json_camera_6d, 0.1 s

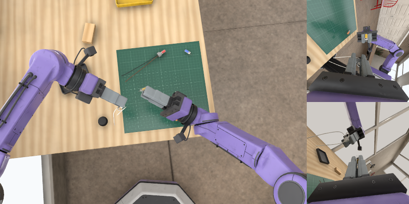R -17 -26 830, -85 -45 -26, 40 -26 -88, 9. L -94 -3 814, 79 42 44, 46 6 -89, 16. Camera 997, 0 -16 -99
{"right": {"position": [-0.017, -0.026, 0.830], "rotation": [-0.325, 0.856, -0.402, 0.405, -0.258, -0.877], "gripper": 0.009}, "left": {"position": [-0.094, -0.003, 0.814], "rotation": [0.404, -0.903, 0.145, 0.460, 0.064, -0.886], "gripper": 0.016}}

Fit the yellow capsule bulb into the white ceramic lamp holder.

{"right": {"position": [-0.027, -0.015, 0.828], "rotation": [-0.241, 0.941, -0.239, 0.367, -0.140, -0.920], "gripper": 0.000}, "left": {"position": [-0.094, -0.003, 0.814], "rotation": [0.404, -0.903, 0.144, 0.459, 0.064, -0.886], "gripper": 0.000}}
